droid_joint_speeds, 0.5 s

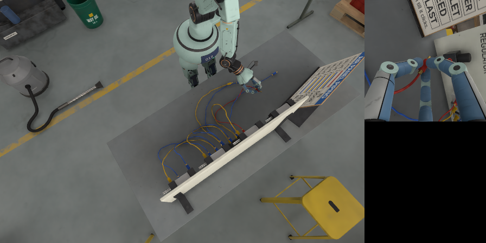R joints 12 27 136 -44 -45 72, 507 18 982, 73 35 -59, 63 -66 40, 9, tips 0 -13 145, 10 5 145, -12 8 146. Torso joints 314. Base. Camera 835 -601 2083, -35 14 -93, 55 83 -8

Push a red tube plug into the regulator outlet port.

[-0.19, 0.15, -0.12, 0.96, 0.00, -0.26, 1.00, 0.000, 0.004, -0.003, -0.004, -0.001, -0.002, 0.004, -0.003, -0.002, 0.000, 0.000, 0.000, 0.000]
